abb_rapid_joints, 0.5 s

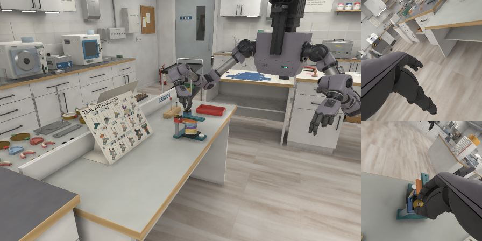R joints 24 38 97 76 -101 -56, 497 -374 165, 0 1 -100, 28 96 1, 17, tips 15 30 125, 22 63 126, 5 63 126, -11 40 66, -27 38 60. L joints 7 41 129 40 -89 16, 470 360 214, 0 0 -100, -98 18 0, 96, tips 15 10 124, 26 -103 125, 5 -104 125, -11 -40 66, -27 -37 59. Torso joints 733. Base. Camera 1635 517 650, -72 -59 -37, -64 77 0
T_ROB_R: MoveAbsJ [23.9,38.0,96.9,75.6,-101.1,-55.8], vmax, fine, tool0;
T_ROB_R: g_MoveTo 17.5;
T_ROB_R: Set_thumb [14.7,30.5,124.9];
T_ROB_R: Set_index [21.9,63.0,126.0];
T_ROB_R: Set_middle [5.0,62.9,125.9];
T_ROB_R: Set_ring [-11.3,40.0,66.1];
T_ROB_R: Set_little [-27.0,37.6,59.5];
T_ROB_L: MoveAbsJ [7.0,40.5,128.5,40.0,-88.8,15.9], vmax, fine, tool0;
T_ROB_L: g_MoveTo 96.0;
T_ROB_L: Set_thumb [14.8,10.0,123.7];
T_ROB_L: Set_index [25.7,-103.3,124.8];
T_ROB_L: Set_middle [5.0,-104.0,125.4];
T_ROB_L: Set_ring [-11.3,-40.0,65.7];
T_ROB_L: Set_little [-27.0,-37.4,59.4];
Set_torso [732.8];
Set_base [0.0,0.0,0.0];

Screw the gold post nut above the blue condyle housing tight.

T_ROB_R: MoveAbsJ [7.8,34.1,118.4,36.6,-82.9,5.1], vmax, fine, tool0;
T_ROB_R: g_MoveTo 0.0;
T_ROB_R: Set_thumb [15.7,39.9,122.6];
T_ROB_R: Set_index [21.8,59.7,124.3];
T_ROB_R: Set_middle [5.0,57.8,124.3];
T_ROB_R: Set_ring [-11.3,40.1,61.5];
T_ROB_R: Set_little [-27.0,37.6,56.2];
T_ROB_L: MoveAbsJ [7.0,40.7,128.6,40.0,-88.8,15.9], vmax, fine, tool0;
T_ROB_L: Set_thumb [14.9,10.2,123.8];
T_ROB_L: Set_index [25.8,-103.3,124.8];
T_ROB_L: Set_middle [5.0,-104.5,125.4];
T_ROB_L: Set_ring [-11.4,-40.0,65.8];
T_ROB_L: Set_little [-27.4,-37.8,59.0];
Set_base [0.1,0.0,0.0];
